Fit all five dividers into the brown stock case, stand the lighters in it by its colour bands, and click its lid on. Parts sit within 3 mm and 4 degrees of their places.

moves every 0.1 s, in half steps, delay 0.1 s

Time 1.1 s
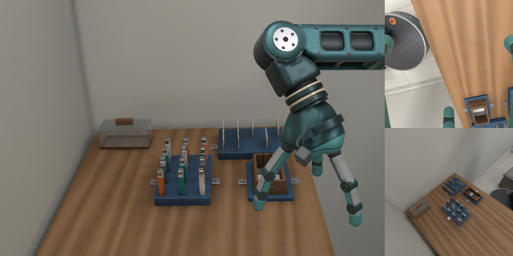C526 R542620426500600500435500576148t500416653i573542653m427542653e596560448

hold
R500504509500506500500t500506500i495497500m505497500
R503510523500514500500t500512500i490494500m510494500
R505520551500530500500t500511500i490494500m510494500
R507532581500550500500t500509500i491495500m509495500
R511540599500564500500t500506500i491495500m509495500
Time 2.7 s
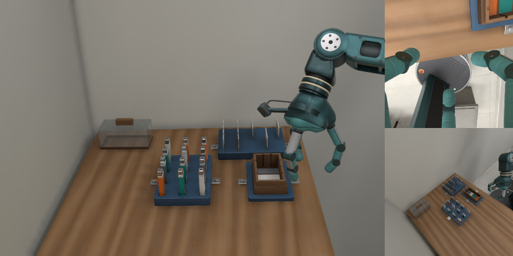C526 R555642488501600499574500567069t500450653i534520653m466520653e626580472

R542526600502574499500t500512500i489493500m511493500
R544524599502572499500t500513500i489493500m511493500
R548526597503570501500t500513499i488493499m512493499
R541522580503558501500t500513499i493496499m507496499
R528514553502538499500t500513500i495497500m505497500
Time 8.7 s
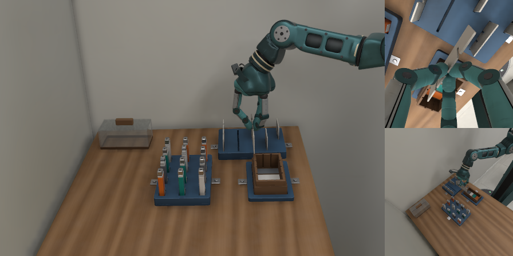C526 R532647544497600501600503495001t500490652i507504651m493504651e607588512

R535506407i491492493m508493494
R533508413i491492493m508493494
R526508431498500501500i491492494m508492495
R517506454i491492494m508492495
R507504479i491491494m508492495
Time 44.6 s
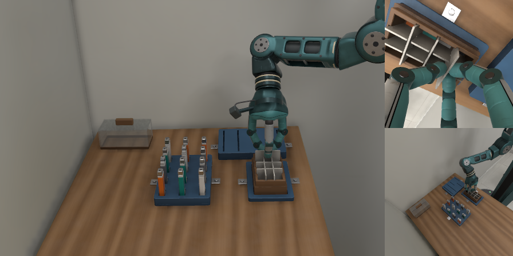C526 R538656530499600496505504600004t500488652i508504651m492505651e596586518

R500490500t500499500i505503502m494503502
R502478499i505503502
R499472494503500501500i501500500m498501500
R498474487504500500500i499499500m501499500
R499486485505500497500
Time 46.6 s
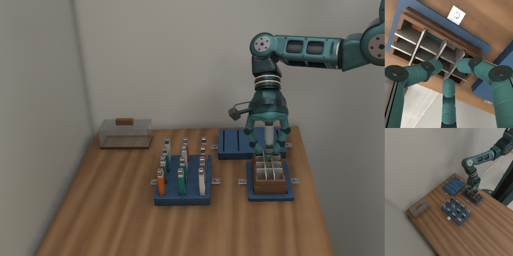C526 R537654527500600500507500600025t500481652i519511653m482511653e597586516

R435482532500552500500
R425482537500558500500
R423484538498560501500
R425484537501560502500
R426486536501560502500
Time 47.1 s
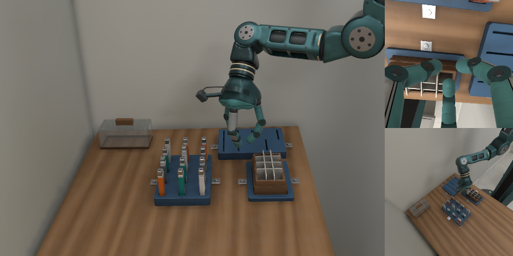C526 R520649535501600500550500586023t500481652i517510653m483510653e587583521

R426490534501558502500
R428494535501556502500
R443498526501544502500
R463502516501528502500
R484504508501514502500
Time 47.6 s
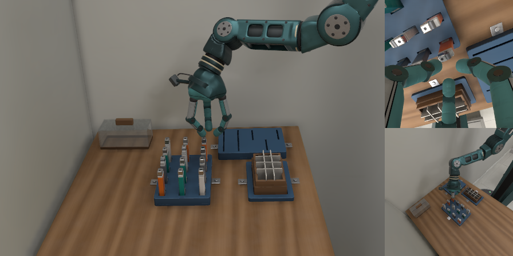C526 R502647544500600500586500551023t500481652i517510653m483510653e576577526

hold
hold
hold
R500500500
hold
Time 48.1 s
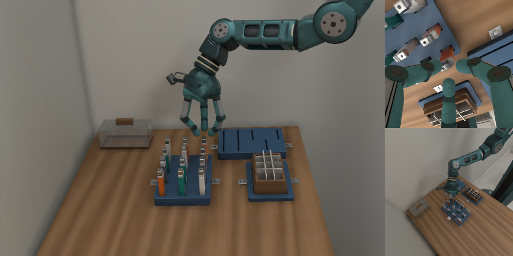C526 R500647545500600500589501546023t500481652i517510653m483510653e574576526

Re500510500
R500498500e502520499
Re504530498
Re504534498
Re502538499
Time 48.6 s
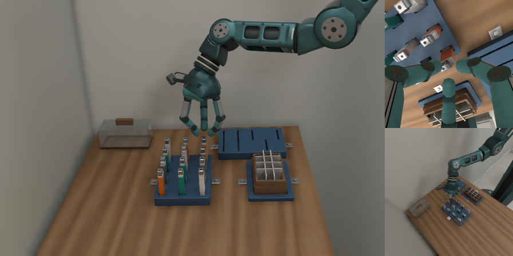C526 R500647545500600500589500546023t500481652i517510653m483510653e575580526

Re500540500
Re500540500
Re498540501
Re496540502
Re496540502
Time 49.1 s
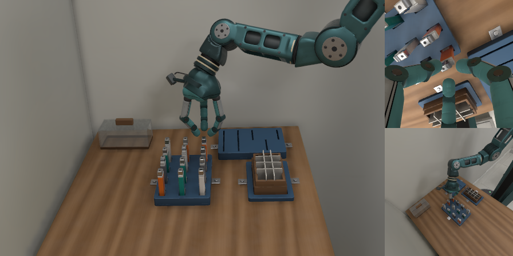C526 R500647545499600500589501546023t500481652i517510653m483510653e576590525

Re495536503
Re495532503
Re495524503
R500502500e495518503
Re496512502
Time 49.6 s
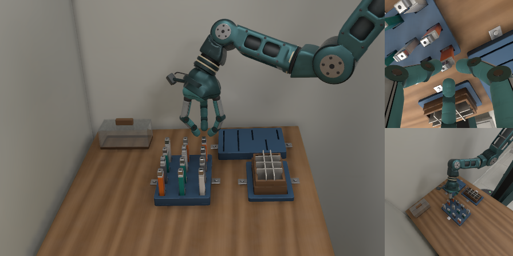C526 R500647545499600500589501546023t500481652i517510653m483510653e575600526

hold
hold
hold
hold
R500514500
R500526500
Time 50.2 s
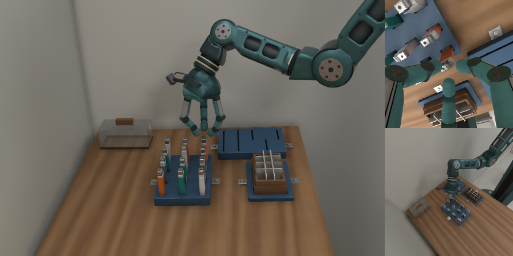C526 R500647545500600500589500546023t500481652i517510653m483510653e575601526

R500522500
hold
R500500500
hold
Rt500503500i497498499m503498499
R500506500t500505500i495497500m505497500
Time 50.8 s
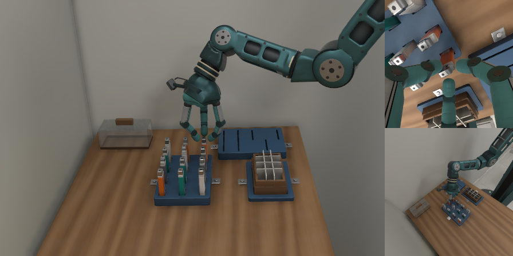C526 R499651545499600500589501546023t500481652i517510653m483510653e575601526

R498510501t500505500
R500508500t500505500i495497500m504497500
Rt500501500i495497500m501499500
R500502500t500504498i493496496m507496496
Rt500510495i487493492m514492492
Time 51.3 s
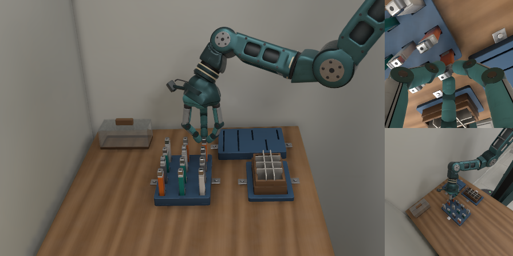C526 R499652545499600500589501546013t500485653i512507654m487508653e575601526

Rt500512494i487493491m516491490
R500498500m515491491
R500480500
R502460499t500511494
R513456491m515491491
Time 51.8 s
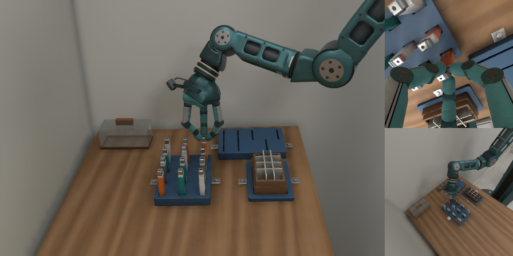C526 R499650545499600500589501546009t500487652i510506651m488507652e575601526

R529462477499500498500t500512494i488493493m515490491
R554468456
R574472442497500499500t500513493i487492491m517489489
R585476432t500514492i485491490m518488488
R585480432497500499500t500515491i484491489m519487487
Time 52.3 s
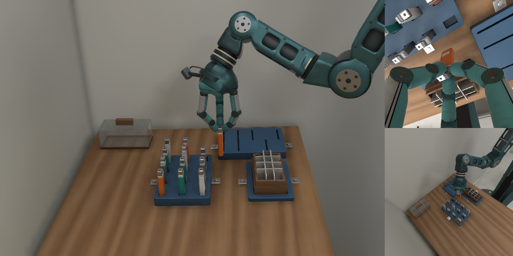C526 R510641537500600499589501546009t500487652i510506651m488507652e583606521

R585488434495500498500t500515492i484491490m519487487
R584496434m519487487
R583500433m519487487
R579502434497500499500m519487487
R564502449m519487487
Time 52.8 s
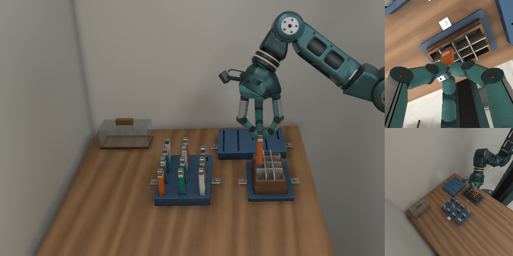C526 R534638517500600497589502546008t500487652i510505651m488507652e603612511

R542502468497500499500m519487487
R520502486m519487487
Ri485491490m519486487
Rm519486487
Rm519486487
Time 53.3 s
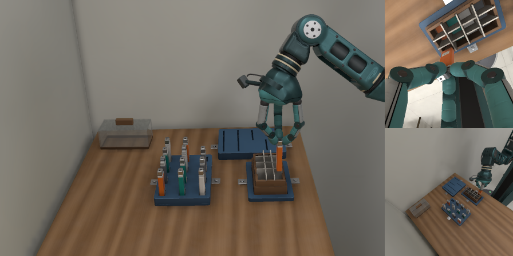C526 R542638511500600495589502546008t500487652i510506651m488507652e614613508

Rm518486487
R498502501497502499500m518486487
R496510502t499515492i485491491m518486487
R496528502499500498500t499515492m518486487
R500546500t499515492m518486487
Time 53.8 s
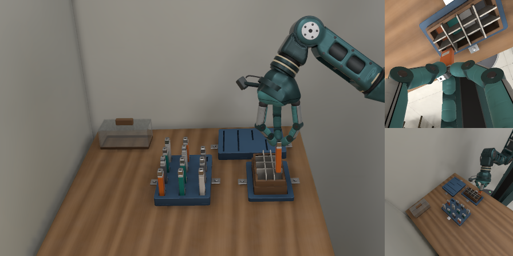C526 R542640511500600494589503545008t500487652i510506651m488507652e614613508

R500558500t499515492m518486487
R500560500t499515492m518485487
R502540499t499515492m518485487
Rt499515492m518485487
Rt499515492m518485487
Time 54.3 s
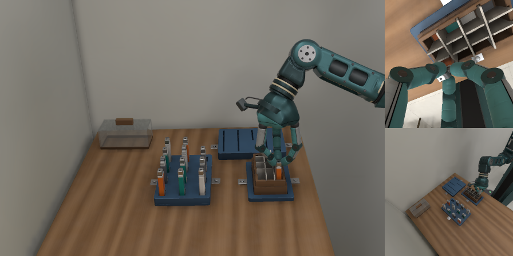C526 R542652511501600494589502545008t500487652i510506651m488507652e618613507

Rt499515492m518485487
R500500500t499512494i489493493m514488491
R500504500t500504498i496498498m505496497
R500506500t500499500i501500500m499500500
R500504500t500499500
Rt500498500i502501500m499501500
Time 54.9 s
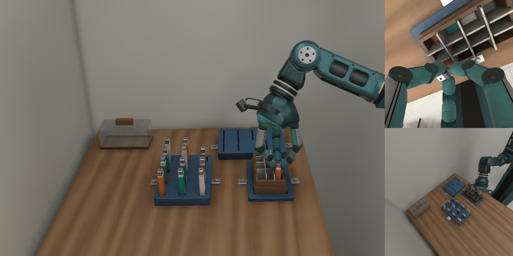C526 R542653511501600494589502545012t500485652i511506652m487508652e619613507

Rt500498500i502501500m498501500
R500500500t500497500i503502500m498501500
R500490500i502501500
R500480500t500499500i503502500m498501500
R500474500t500499500
R496472502i503501501
R481476503
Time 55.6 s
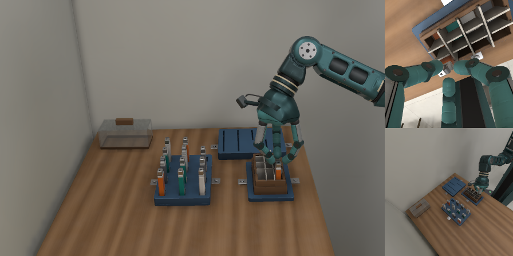C526 R542650511501600494589502545019t500482652i515509652m484509652e618613507

R461482506
R430490512502500499500
R405494515503500501500
R392496515503500501500
R390498516503500501500
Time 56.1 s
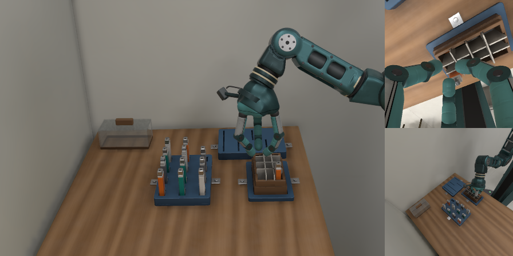C526 R528645514501600495589501545021t500481652i516509652m484510652e603612510

R390498516504500503500
R390500516504500503500
R390502516505500502500
R394504516
R419508513
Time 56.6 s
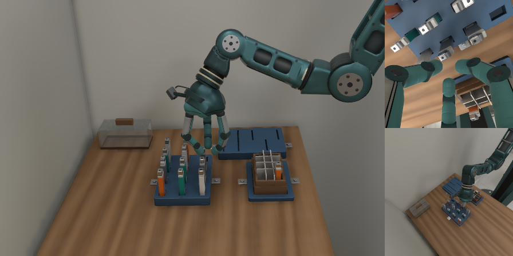C526 R498645518501600499589500545021t500481652i516509652m484510652e577604515

R448512508
R476522505
R493526504
R501518502501500502500
R502508499
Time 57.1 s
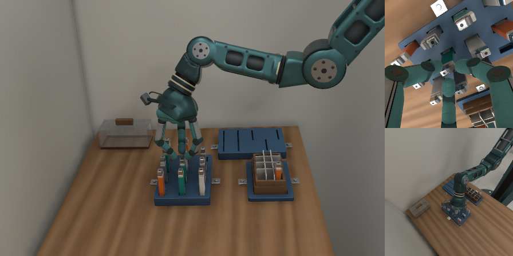C526 R486650520500600499589500545021t500481652i516509652m484510652e566598516

hold
hold
R503506501t500502500i498499500m502499500
R504512500t500504500i496498500m504498500
Ri496497500m504498500
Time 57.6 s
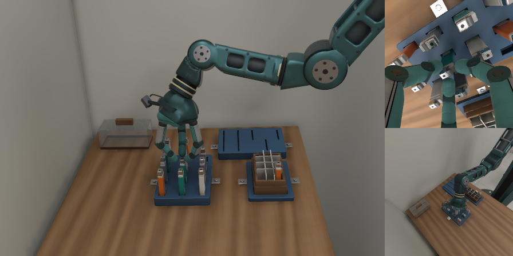C526 R486651520500600500589500545020t500482652i516509652m484509652e567598516

Rt500504500i496497500m504497500
Rt500504500i498499500m505497500
Rt500504498i494496496m506496496
Rt500509495i487493492m512493492
R500498500t500511493i485491490m515492490
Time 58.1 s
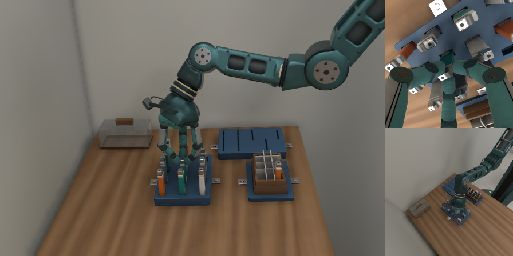C526 R486652520500600500589500545012t500485653i513507653m487507653e567598516

R500478500t500510495i487492492
R500454500t500510495
R500434500
R503428501i486492492
R518428500t500511495m515491491
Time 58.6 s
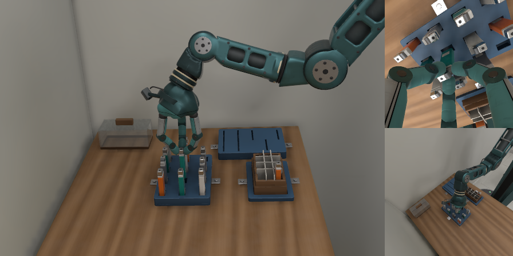C526 R486644520500600500589500545010t500486651i511506651m488507652e566598516

R538434499t500511494
R571452499t500512494i485491491m516490490
R598472499497500499500t500514492i483490489m518489488
R610488497
R613496498496500497500i483490489m518489488
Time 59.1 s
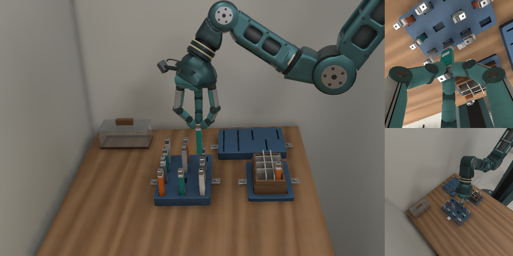C526 R497630520499600500589501545010t500486651i511506651m488507652e574602516

R611504499496500497500m518489488
R610508497
R610510497497500499500
R607510496
R584510499496500497500
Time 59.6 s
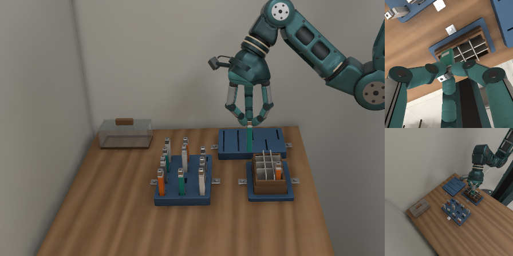C526 R529630519499600497589502545009t500487651i511506651m488507652e597611513

R555510500
R524506499
R506504499
hold
R500500500
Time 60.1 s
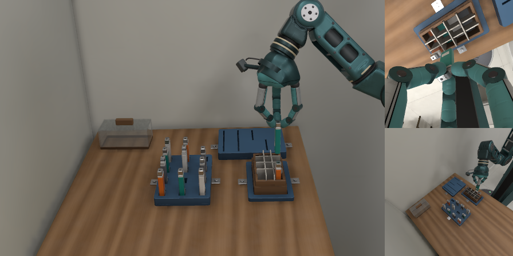C526 R542631519500600495589502545009t500487651i511506651m488507652e608613510

R500502500
R500522500502500499500
R500546500504502498500
R499562498
R499570498
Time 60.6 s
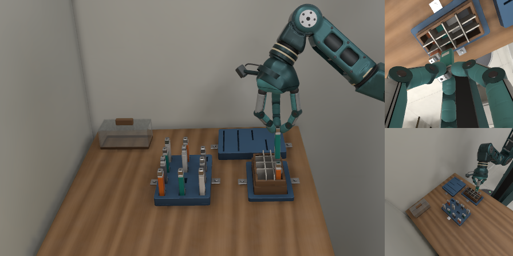C526 R542636519501600496590501545009t500487651i511506651m488507652e610613509

R500570500
R501562502501500502500
R500538500
hold
hold
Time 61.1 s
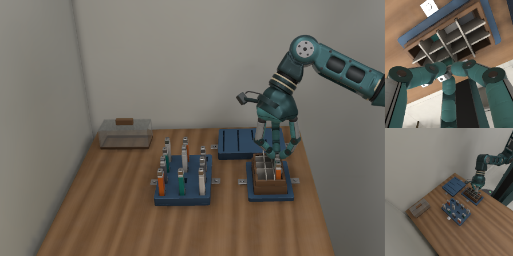C526 R542652519501600497590501544009t500487651i511506651m488507652e617613507

hold
R500500500
Rt500510495i487492493m514491492
R500504500t500504499i496497498m505497498
R500506500t500499500i501500500m499500500
Rt500499500
R500502500t500498499i501501499m499501499
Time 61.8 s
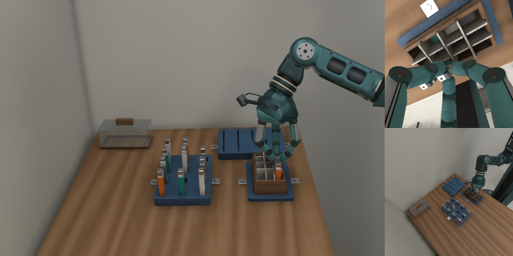C526 R542653519500600497590501544012t500486652i512507652m487507652e618613506

Rt500498499i502501499m498501499
R500500500t500498500i503502500m498501500
R500490500t500498500i502501500m498501500
R500478500i502501501m498501501
R500472500t500498501i502501501m498501501
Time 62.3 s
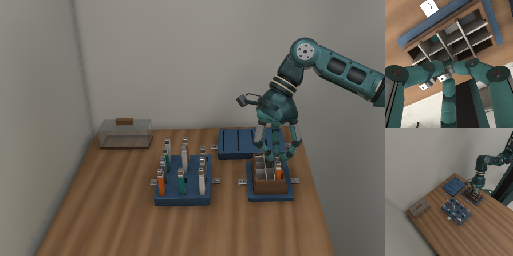C526 R542653519500600497590501544018t500482651i515508651m485509652e617613506

R497472499i502501501
R482478495i502501501
R462484490t500499500m499501500
R429492482
R402496472502498499500
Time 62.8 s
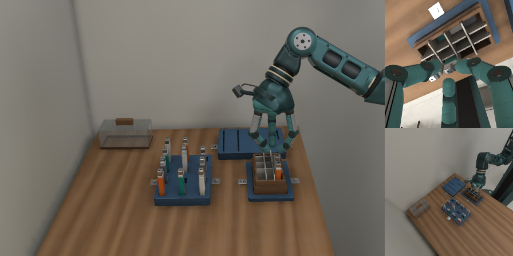C526 R538646518500600497590501544022t500480652i517510652m483510653e612613508

R388496468503498501500
R388498468
R389502470501500502500
R395504471503498501500
R417506476
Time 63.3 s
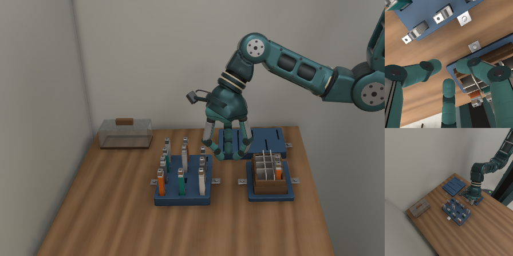C526 R510646510501600499589500545023t500480652i517510653m483510652e588609511

R446512484
R475522494
R493526499
R503518501
R503508501
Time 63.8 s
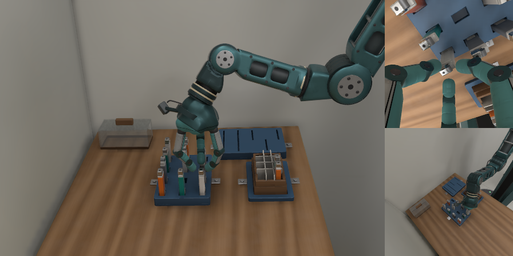C526 R497650506501600500589499546023t500480652i517510653m483510652e577605510

hold
hold
R498504501t500502500i497499500m502499500
R498508501t500504500i496497500m504498500
Ri495497500m504498500
